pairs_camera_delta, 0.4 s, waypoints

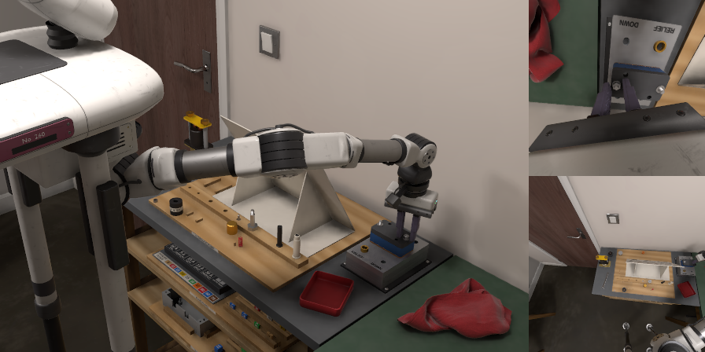R 339 137 1593, 0 86 50, -88 -24 41, 21. Base. Camera 1018, 0 -87 -50

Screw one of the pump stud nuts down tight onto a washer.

position x=+0 y=+0 z=+0 rotation rx=+0.2 ry=-42.1 rz=-24.4 | base forward=+0 left=+0 turn_left=+0.0
